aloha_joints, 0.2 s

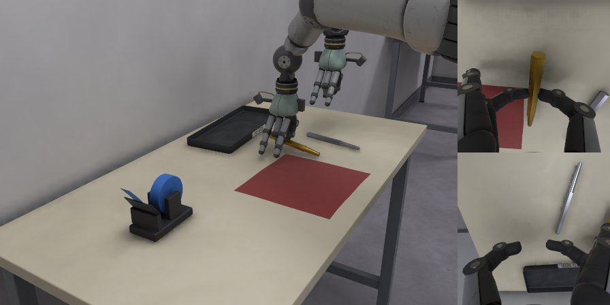R joints 106 27 -120 73 -72 19 28, 640 -243 114, 0 -1 -100, -29 96 -1, 37, tips 0 -28 129, 23 103 129, 0 26 131, -23 100 132. L joints 94 -13 -128 44 -63 29 -104, 637 -30 26, 0 0 -100, 23 -97 0, 11, tips 0 15 129, 23 -90 139, 0 -14 129, -23 -91 139. Torso joints 709. Base. Camera -150 904 510, 68 -62 -39, -68 -73 -2
[1.632, -0.224, -2.241, 0.771, -1.099, 0.512, -1.812, 0.08, 0.000, 0.015, 0.129, 0.023, -0.090, 0.139, 0.000, -0.014, 0.129, -0.023, -0.091, 0.139, 1.843, 0.466, -2.101, 1.266, -1.257, 0.334, 0.493, 0.29, 0.000, -0.028, 0.129, 0.023, 0.103, 0.129, 0.000, 0.026, 0.131, -0.023, 0.100, 0.132, 0.709, 0.000, 0.000, 0.000]

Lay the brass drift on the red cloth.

[1.701, -0.134, -2.154, 0.918, -1.151, 0.455, -1.731, 0.00, 0.000, 0.005, 0.124, 0.023, -0.086, 0.141, 0.000, -0.001, 0.122, -0.023, -0.085, 0.143, 1.856, 0.463, -2.110, 1.289, -1.251, 0.340, 0.525, 0.29, 0.000, -0.028, 0.129, 0.023, 0.103, 0.129, 0.000, 0.026, 0.131, -0.023, 0.104, 0.128, 0.711, 0.000, 0.000, 0.000]
